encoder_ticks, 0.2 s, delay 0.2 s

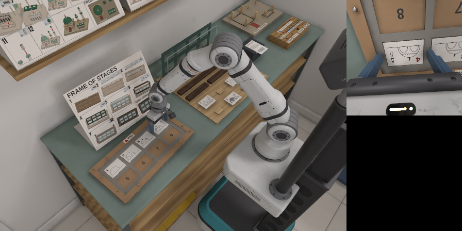R joints -27 38 107 0 35 23, 522 235 29, 0 0 -100, -8 100 0, 93. Torso joints 490. Base. Camera -80 797 1129, 42 -46 -78, -72 -69 2
1741,2477,3268,2047,2447,2306,93,490,0,0,2048

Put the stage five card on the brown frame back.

1793,2381,3333,2048,2477,2254,93,490,0,0,2048
